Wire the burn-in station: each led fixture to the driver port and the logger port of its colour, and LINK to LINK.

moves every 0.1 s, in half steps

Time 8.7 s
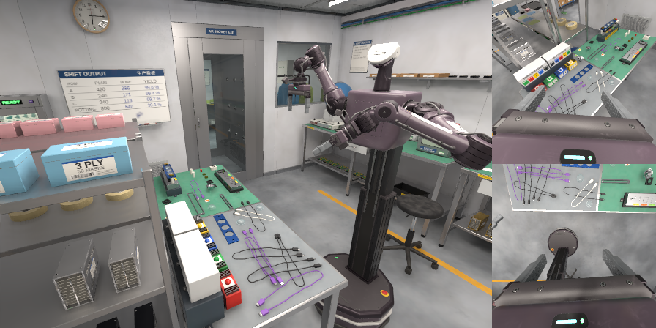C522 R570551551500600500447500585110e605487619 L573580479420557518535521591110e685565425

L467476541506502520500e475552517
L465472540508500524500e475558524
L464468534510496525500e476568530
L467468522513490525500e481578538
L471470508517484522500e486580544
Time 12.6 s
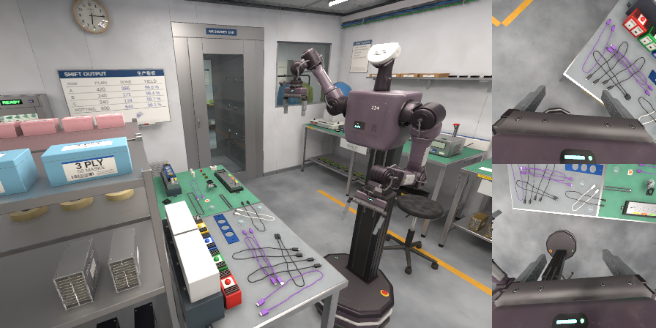C522 R565556555498600496439502579110e603491625 L612646440462589475418480554110e703624504

R461548525487474509500e472548551
R463556521485470509500e470558554
R466564516484468511500e473566557
R473570509481468514500
R481574500480466516500
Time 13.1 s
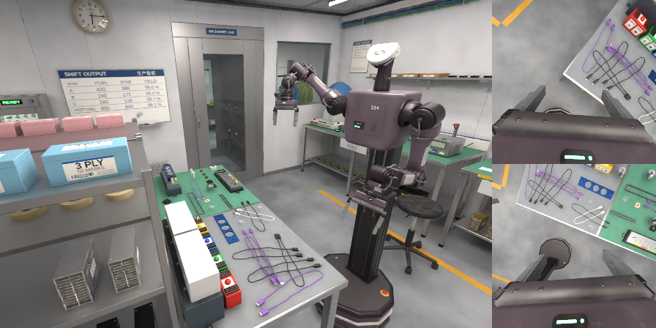C522 R554573560492597479418505558110e596508640 L612646441462589475418480554110e703624504

R489572488480466516500
R498570477479468518500
R507564467478470519500
R516554460478472519500
R520544458479476518500
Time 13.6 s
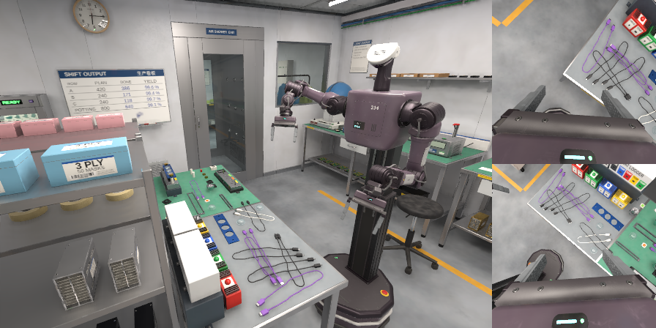C522 R553592553486589457404499529110e592532651 L612646441462589475418481554110e703624504

R522534457480480516500
R523526460483484513500
R523518465485488512500
R520510472489490510500
R515506481491494506500
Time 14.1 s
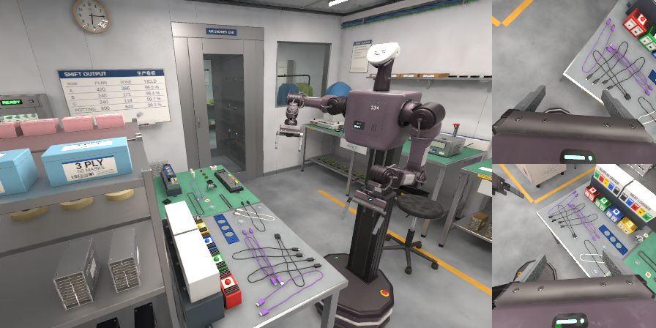C522 R558599542483579441402490515110e592549654 L612646441462589475418481554110e703624504

R511502490
hold
hold
hold
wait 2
R506498502
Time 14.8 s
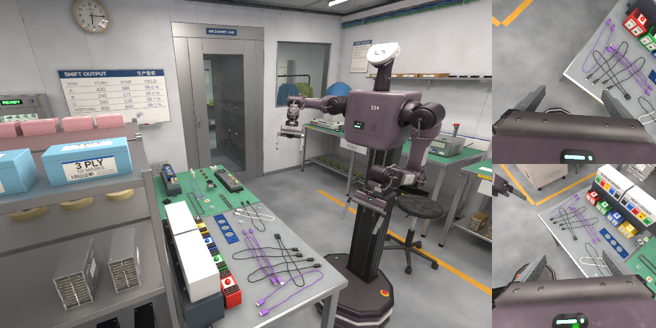C522 R559600541483578440402490515110e592552654 L612646441462589475418481554110e703624504

R508496503
hold
hold
hold
R503500499
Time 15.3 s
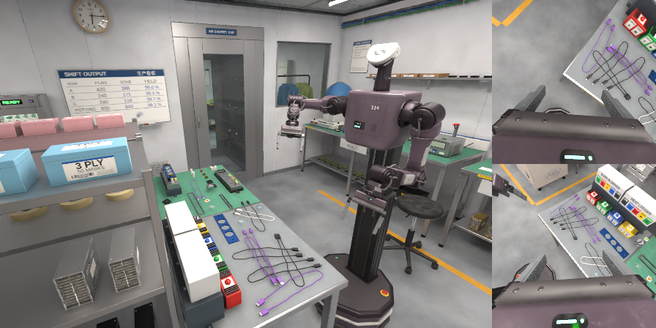C522 R559599541483578440402490515110e592554654 L612646441462589475418481554110e703624504

R499500497498500503500
R494500494497500505500
R488500490493502507500
R481502488490504508500e504544498
R476506485489504510500e505554496
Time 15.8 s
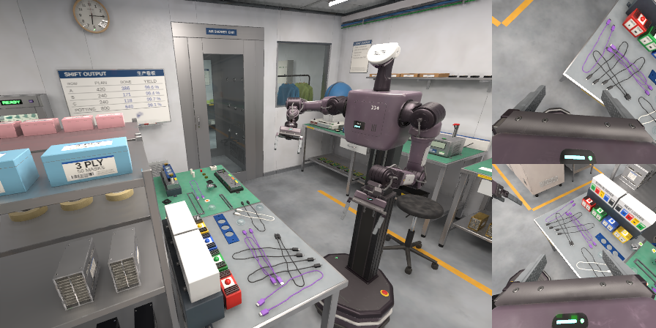C522 R555600539477573435403485517110e593559654 L612646441462589475418480554110e703624504

R471506482487506513500e507556493
R468510480486508515500e513566491
R465514480488512516500e514572485
R464518482490514515500e516576479
R466524483493516515500e520582472
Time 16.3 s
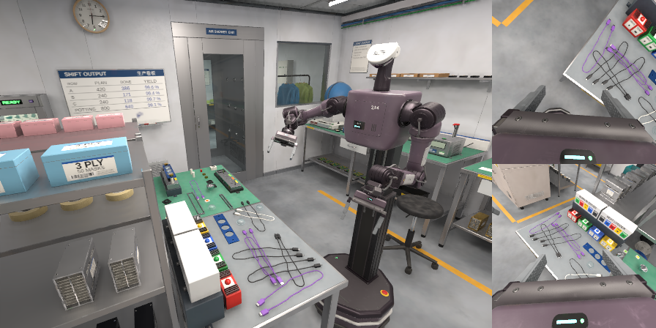C522 R544605533461561431408474529110e596578650 L612646441462589475418481554110e703624504

R469532485495518511500e526586467
R474540486499518509500e529586462
R481548485503520507500e533586452
R491554485507520504500e539582447
R501560484510518499500e544578443
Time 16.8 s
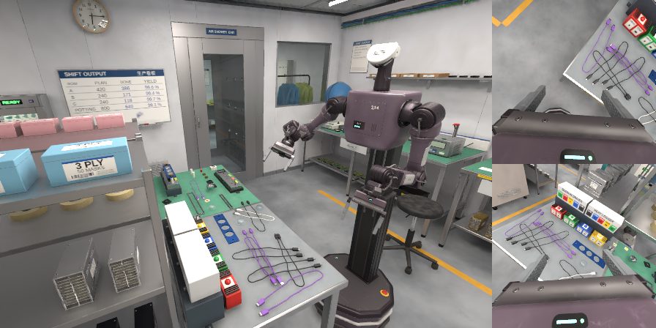C522 R538618529446560441416468544110e605601638 L612646441462589475418481554110e703624504

R512562484512516496500e545570436
R525562480514512492500e547564433
R534562477518508490500e547556430
R543558473517506487500e545546429
R552552471517504485500e545538429
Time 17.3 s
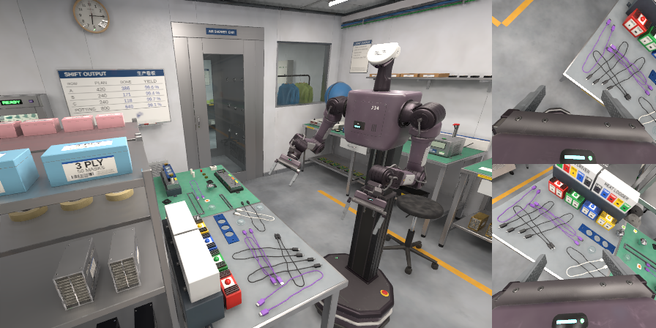C522 R547636523448573456417469547110e619618620 L612646440462589475418481554110e703625504

R556544472518500483500e543530433
R558536473518496483500e538524437
R556528472514494485500e535518442 L502500501
R552522474511494486500e532514449
R547518478511494486500e526510455
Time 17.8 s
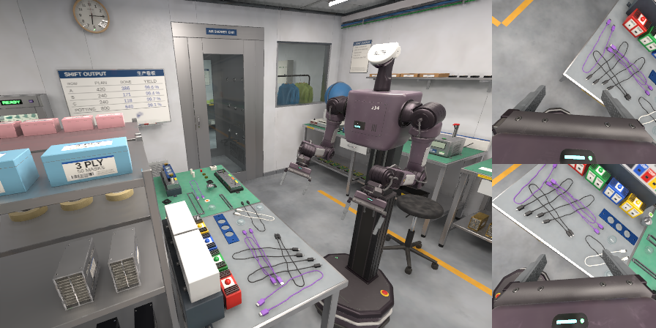C522 R561645515462586465411476539110e630624604 L612646440462589475418480554110e703624504

R540510483509494489500e521506464
R532506487505496492500
R520504494503498495500
R508502498501498498500
hold
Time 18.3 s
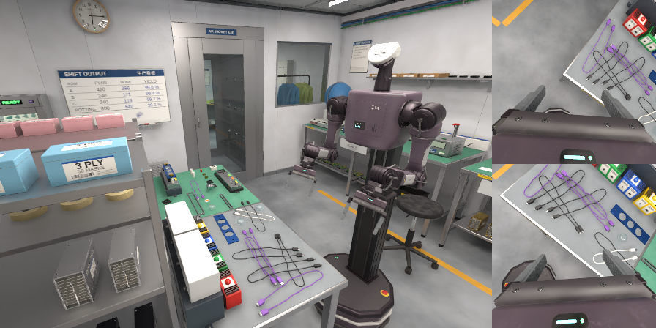C522 R567646512468589468409480535110e633625598 L612646440462589475418480554110e703624504

hold
R502498501
hold
B502499501
B506498502
B513496504
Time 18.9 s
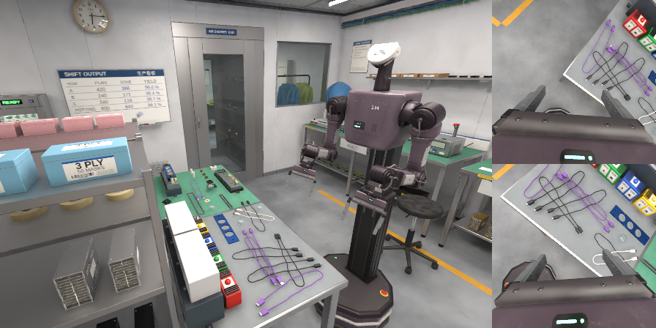C522 R566646511468589468409479535110e632625598 L611646440462589475418480553110e702624504

B520494506
B526491509
B532489511
B538488513
B542486514
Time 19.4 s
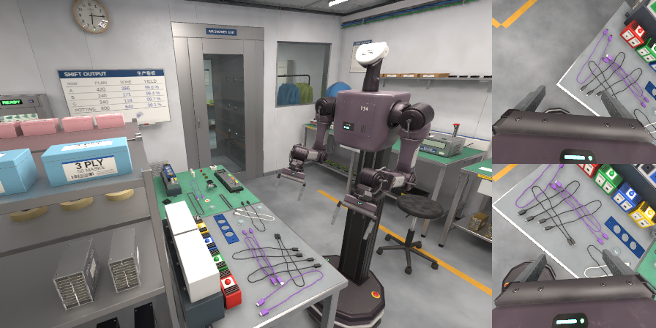C522 R550646502469589466407480531110e614625592 L598646432463589473416480550110e687624500

B545485515
B549484517
B552484518
B553483518
B554483518
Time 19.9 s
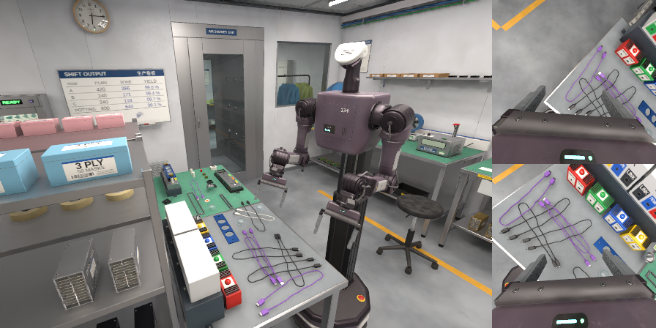C522 R525646485472589465405480525110e584625580 L577647419465589471412480544110e663624493

B554483518
B554483518
B552483518
B549484517
B545485515
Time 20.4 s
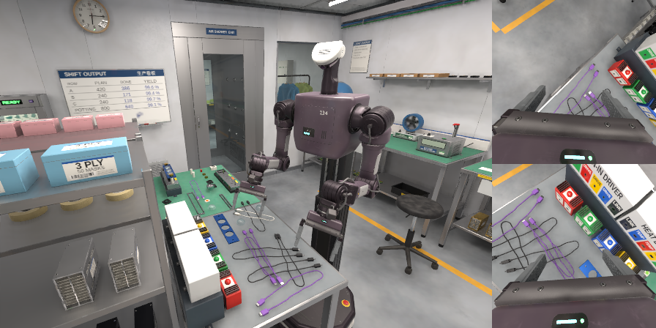C522 R500647466474589463404480518110e553625565 L557647404468589469410481538110e638624484

B542486514
B537488513
B532490511
B526491508
B520493506
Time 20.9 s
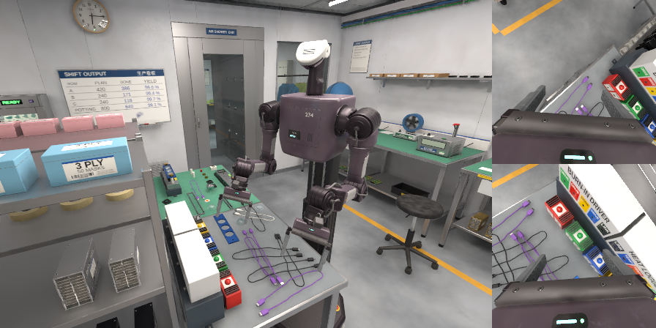C522 R485647454476589462403480514110e532625554 L545647394469589467408481534110e621624477

B513496505
B506498503
hold
hold
hold
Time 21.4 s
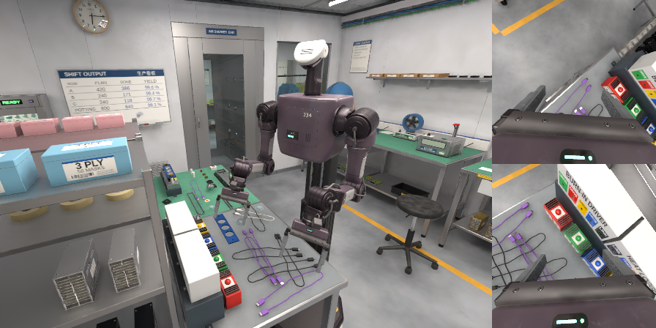C522 R484646453476589461403480513110e529625552 L544646393469589467408480534110e618624476

hold
hold
hold
hold
hold
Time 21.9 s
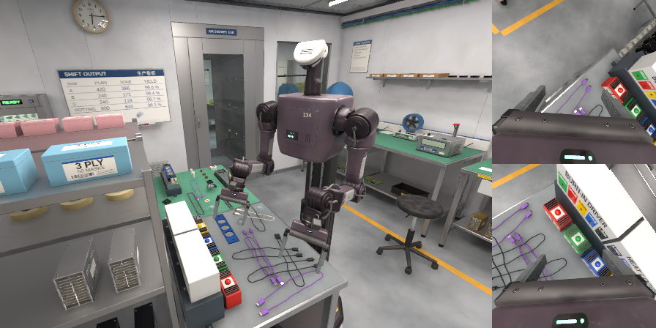C522 R484646452476589461403480513110e529625551 L544647393469589467408480534110e618624475

hold
R503500500500500500460 L503500503500500500460
R509504494500498500460 L508506509503498500460
R520508489503494500460 L518516519506494500460
R537518478506490500500 L534532534508486500500
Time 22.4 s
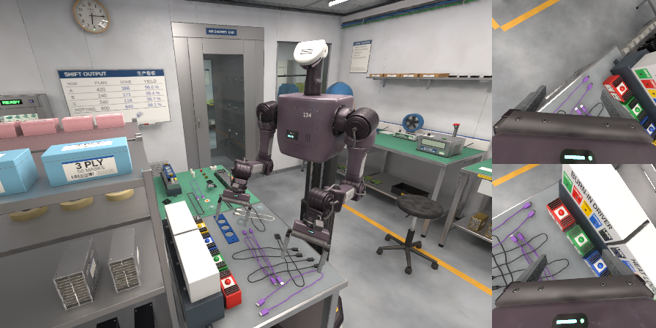C522 R487648450477590462403480510101e527625551 L546649396470590469407479530100e619624478

R556526465507486499460 L549546547513482499460
R570532457508480500460 L559556557514478497460
R576536451508478500460 L563562562516476496460
R576540449509478497465 L560558559514478497465
R574542450510478496500 L552550553514480497500
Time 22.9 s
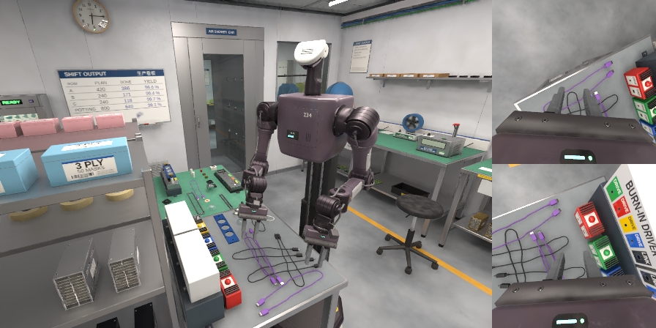C522 R506658436485593467402481490030e521624543 L563665411478595476402479506030e633618491

R574546453509478494500 L538536539511484497500
R571554456509480492500 L522522523506490497500
R567562460509480489500 L511510511501496499500
R561566463509480486500
R550566471507484485500 L500498503
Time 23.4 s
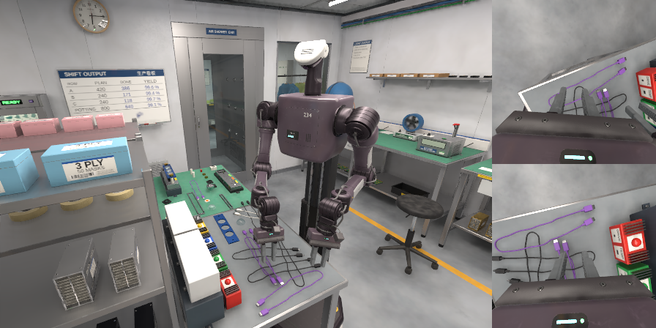C522 R525676424500597474405492469030e523622529 L567670415481596479402480499029e637615495

R540560481506488486500
R526544489503492489500
R514526495502496493500
R506510500
R503502503
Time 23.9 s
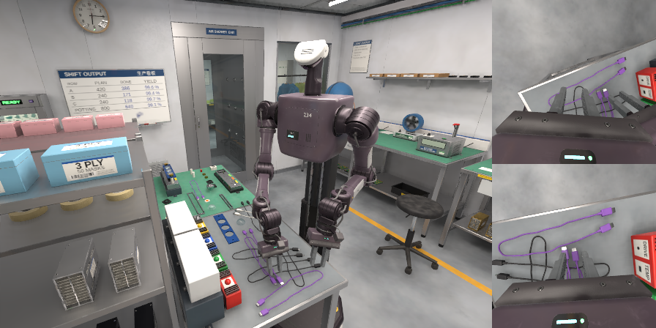C522 R530685421509597477407500465030e526620522 L567670415481596479402480499029e637615495

hold
hold
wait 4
R499498504
R496498504 L499500504
R496500501
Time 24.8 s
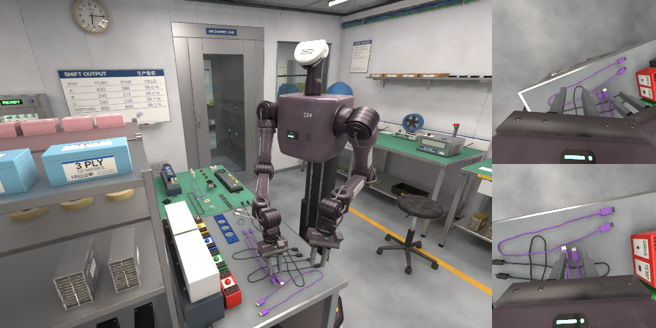C522 R529685422508597477406500465030e525620522 L567670415481596479402480500029e637615495

hold
hold
hold
hold
Re486496494
Re477494491
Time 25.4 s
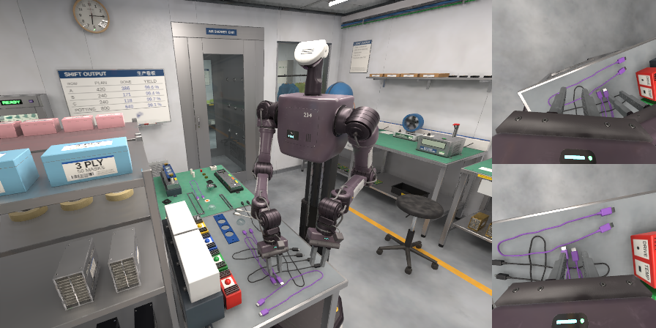C522 R529685421508597477407500464030e524620522 L567670415481596479402480499029e637615495

R497502506500498500500
R493508513501496499500
R490518521499494499500
R484532530499490499500
R483540531500488500500
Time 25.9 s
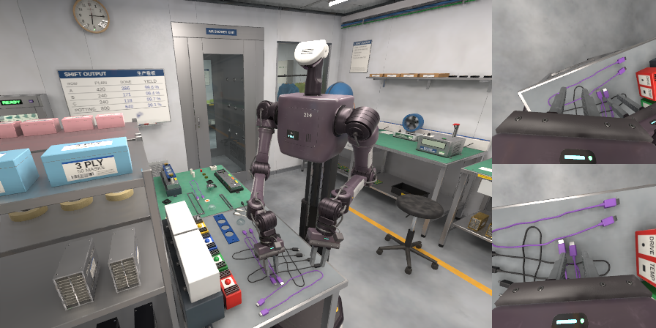C522 R526691426510597478409500459030e521620524 L567670415481596479402480499029e637615495

R486544522500492500500 L500498503
R491538514500494500500
R497528506
R504516504
R513504507
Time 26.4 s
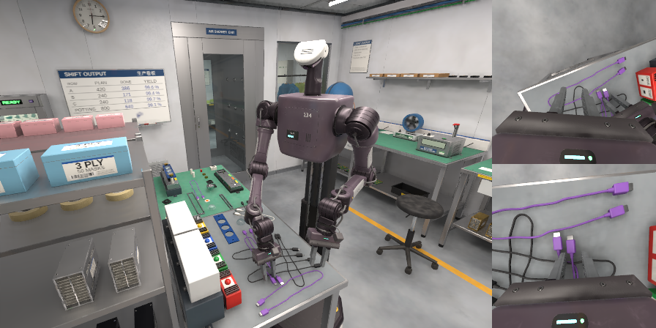C522 R525699429511597478411500455029e518620525 L567670415481596479402480499029e637615495

R513500507
R506500506
R497498503
R490498498
R490498493
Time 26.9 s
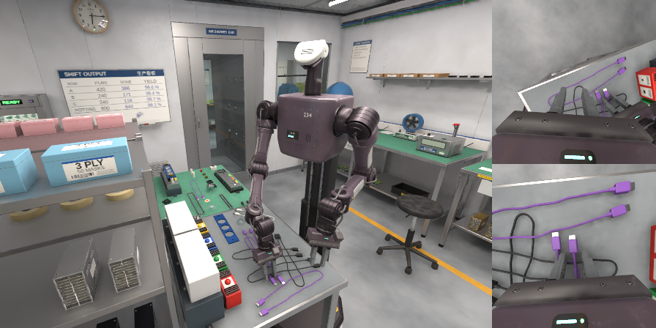C522 R525699429511597478411500455030e518620525 L567670415481596479402480499029e637615495

R499496490
R506494486501500501500
R510494485507500504500
R509494489511500506500
R503496494513500507500
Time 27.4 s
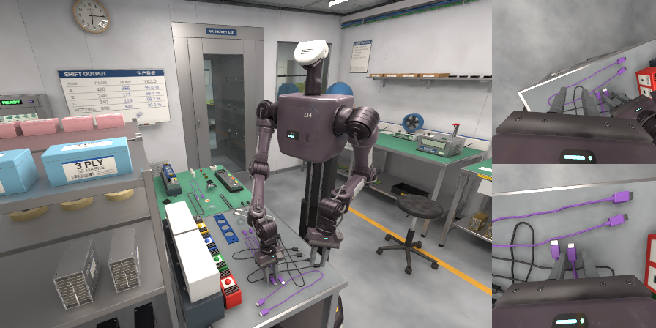C522 R527698425508598484411500455030e519618518 L567670415481596479402480499029e637615495

R500500500510500504500
R500498503504500501500
hold
hold
R500498503500500500497
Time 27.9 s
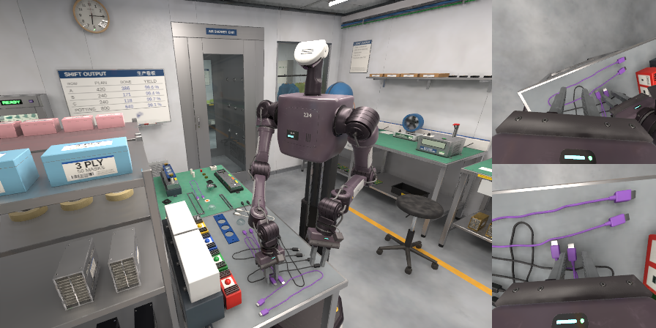C522 R527698425507599488411501455030e520617515 L567670415481596479402480500029e638615495

hold
hold
hold
R500500503500500500497
hold
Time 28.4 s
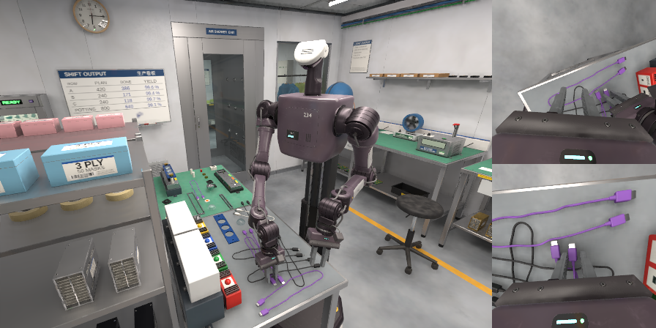C522 R527698425507599488411501455024e520617515 L567670415481596479402480499029e637615495

R500498503500500500497
hold
R500498503500500500497
hold
R500498503499500501497
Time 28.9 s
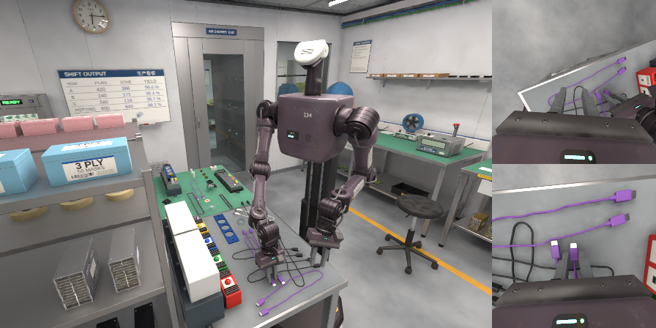C522 R527698425507599488411501455017e520617515 L567670415481596479402480499029e637615495

hold
hold
hold
R500500503499500499500
R500502503497500497500
R500506503493500496500
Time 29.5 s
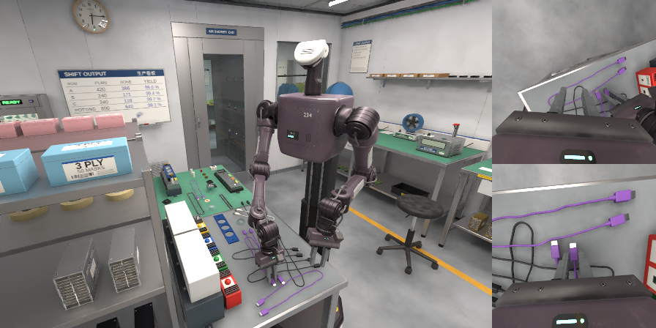C522 R527698425508599486411500455017e520617516 L567670415481596479402480499029e637615495

R500510503489500494500
R500512503489500494500
R500512503490502496500
R500508500
R500506503499500499500
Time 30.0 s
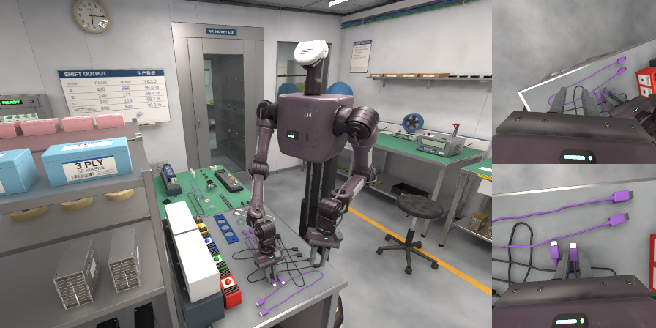C522 R527700425511597478410500456017e519619520 L567670416481596479402480499029e637615495

hold
hold
R501502501500500500492
R501500501500500500492
R501500501500500500492
R500500503
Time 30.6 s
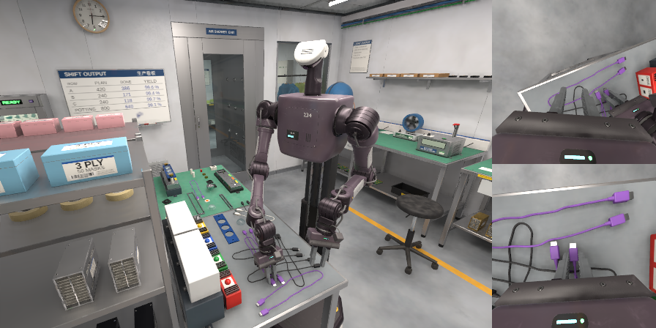C522 R527700425511597478410500456016e519619520 L567670415481596479402480499029e637615495

hold
hold
R500490503
R499476504500502503500
R497458508499506504500
R496446518500508506500 L499498504
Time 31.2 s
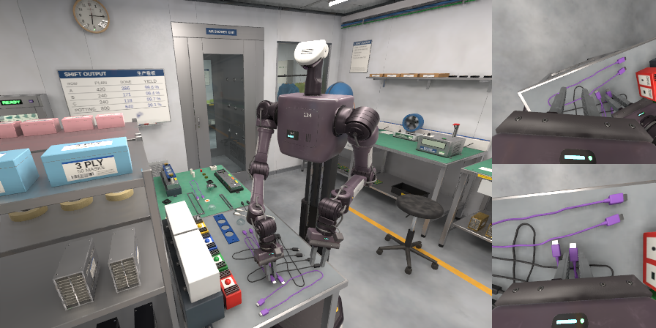C522 R526695425509597477409499458016e519620523 L567670415481596479402480499029e637615495

R487454547501510507500e497512545 L493498504500496500500
R479472570501512507500 L484500507500492497500
R473492587501512507500 L467504509502488493500
R472504594500510508500 L453508515504480490500
R472508594500510508500 L443512516503474489500
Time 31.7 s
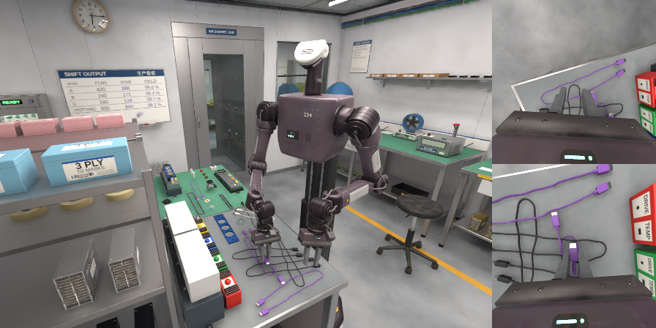C522 R521688444500597477406492467016e517623543 L560671417488597479402485489029e643618477

R473508593498512507500 L438518519502472487500
R475506586500512506500 L436526520502472487500
R479504573500508506500 L436532520502472487500
R487502552500506506500 L443538519500474489500
R493500532 L453540515497480491500
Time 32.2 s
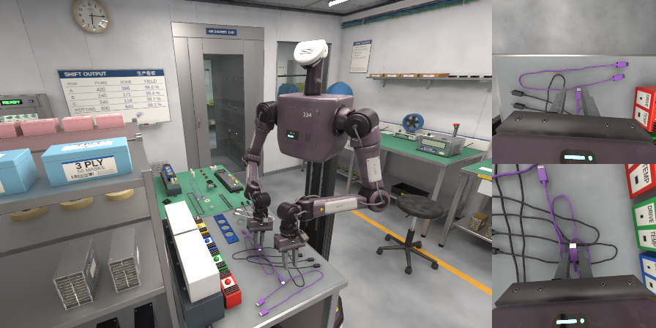C522 R515689465492597477404486476016e511619564 L543679422506597478407497463029e627622452

R498500516 L469532511497486494500
L484520507500492497500
L496510504
hold
R501498501
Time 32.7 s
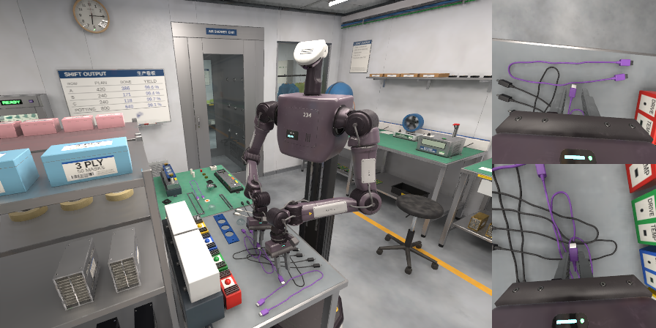C522 R514690466492597477404486476016e510619566 L538685423511597478410500456029e620622450

hold
L499498501
hold
hold
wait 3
R503500500 L503500500
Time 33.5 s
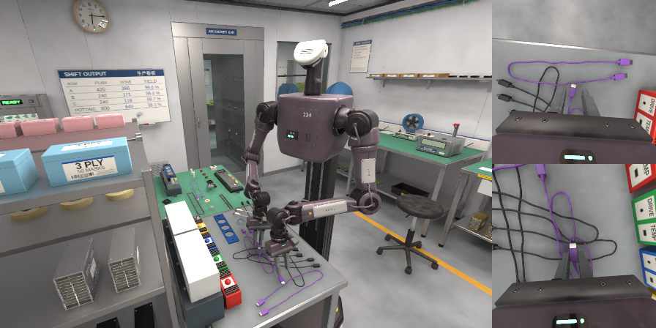C522 R514690466492597477404486476016e510619566 L538684423511597478410500456029e620622450

hold
L503500500
hold
hold
L500506506501504501500
L500518511504508501500
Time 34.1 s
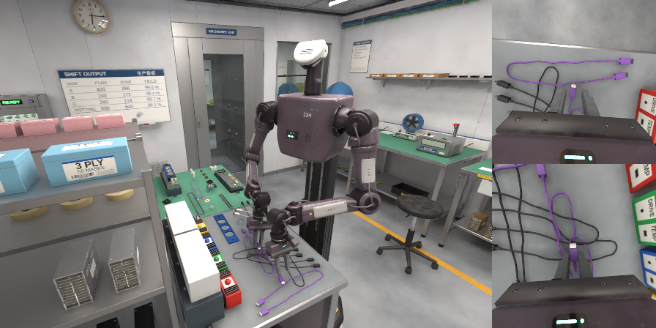C522 R515690466492597477404486476016e510619565 L538686423510597479409500458029e620623451

L498534518506514503500
L495546521506518503500
L496548518506514503500
L498540510506506503500
L500524503504502501500
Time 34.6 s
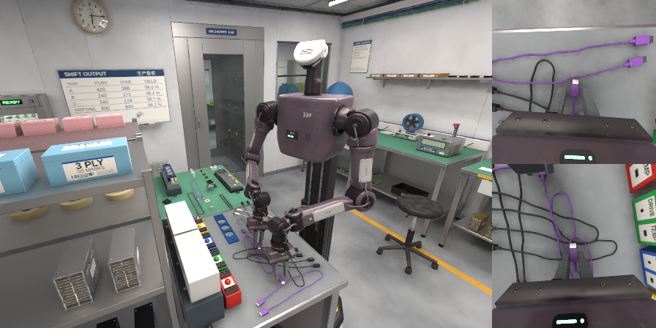C522 R515690466492597477404486476016e510619565 L537698427506598483405500468029e619624458

L501510501504502501500
hold
hold
hold
L500498500500500500497
hold
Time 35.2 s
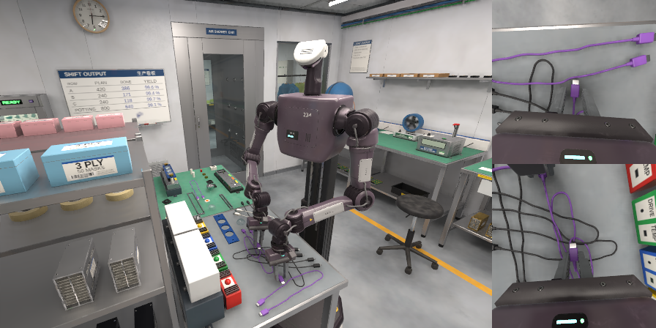C522 R515690466492597477404486476016e510619565 L537698427505599485405500469029e618624460

hold
hold
hold
hold
hold
L501498501500500500497
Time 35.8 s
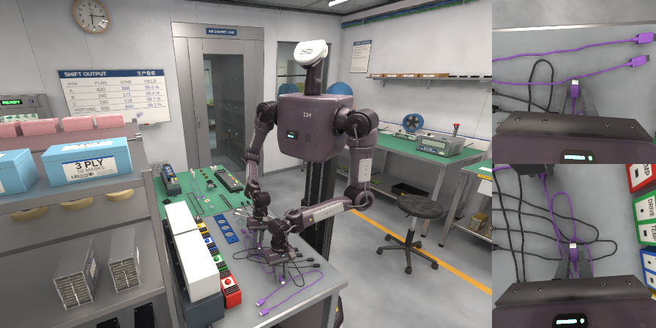C522 R515690466492597477404486476016e510619565 L537698427505599485405500469026e618624460

hold
L501500501500500500497
hold
L501498501499500501497
hold
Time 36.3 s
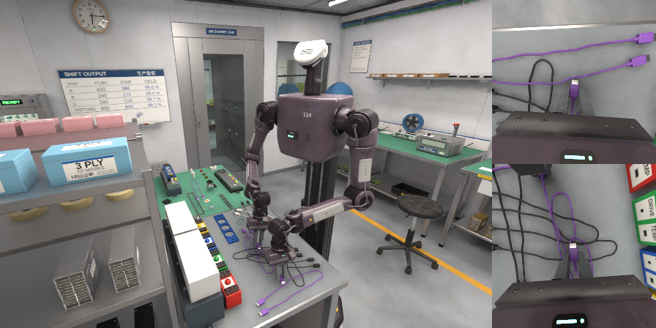C522 R515690466492597477404486476016e510619565 L536698427505599485405500469017e618624460

L503500500500500500497
L503500500
hold
hold
L501502501497500500500
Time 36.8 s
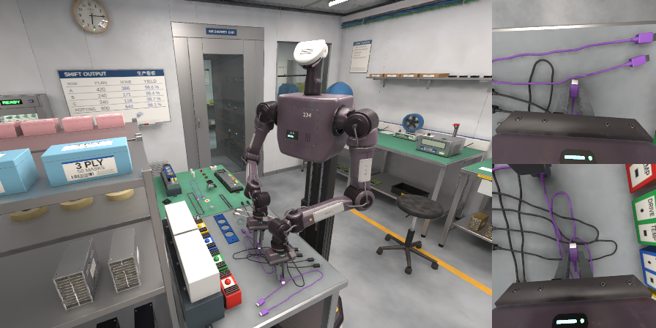C522 R515690466492597477404486476016e510619565 L537698427505599484405500469016e618624460

L501506501493500498500
L501510501490500496500
L503512500490498496500
L503510500493498498500
L503508500496500499500
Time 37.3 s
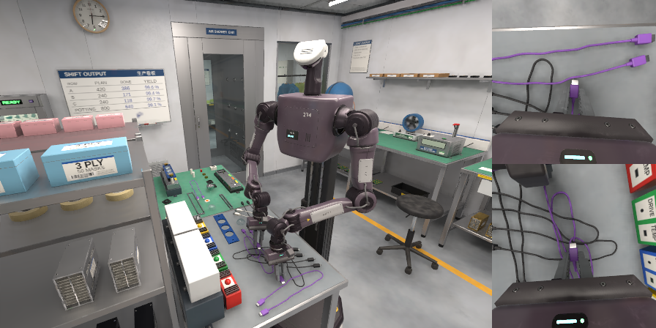C522 R515690466492597477404486476016e510619565 L536700427508597477405500468017e618623455

hold
hold
hold
L503504500500500500492
L503502500500500500492
L503502500500500500492
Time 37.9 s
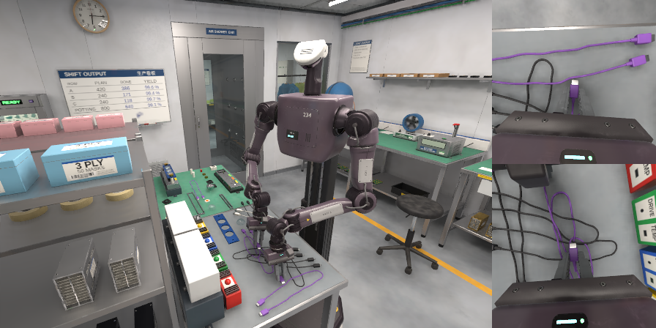C522 R514690466492597477404486476016e510619565 L536700427508597477405500468016e618623454

hold
hold
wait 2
R496496504500506500500
R484492507500512500500 L503500500
R472484511499518499500 L503496500500504500500
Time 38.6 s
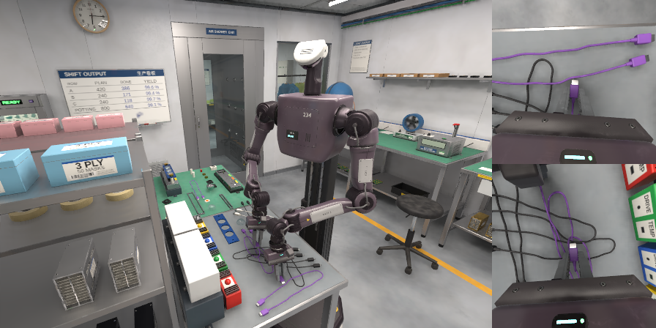C522 R513689467491597477403486481016e511619566 L536700427508597477405500468016e618623454

R460478514500526497500 L501490501501510501500
R452476516500532497500 L500478503501518501500
R449474519500536497500 L499468501503526500500
R446472519500536497500 L496466501504532501500
R443472519499536499500 L492468500504534501500
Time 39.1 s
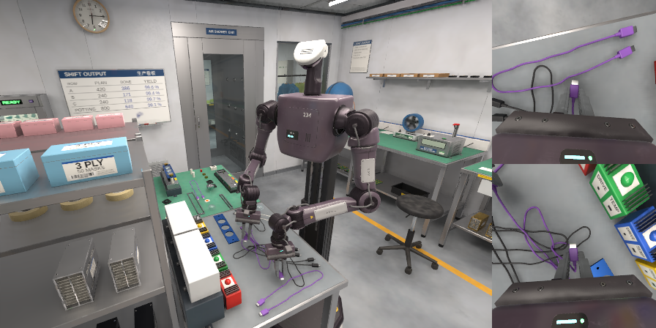C522 R499682471488597480401490511016e521621569 L536694427502598478401500488016e622623454

R445472521499536499500 L482480501503534500500
R445472521497536497500 L472492502503534500500
R443474519497536497500 L467496501503534500500
R445474521499536499500 L469496500501534501500
R446472519497536500500 L467494501501534501500
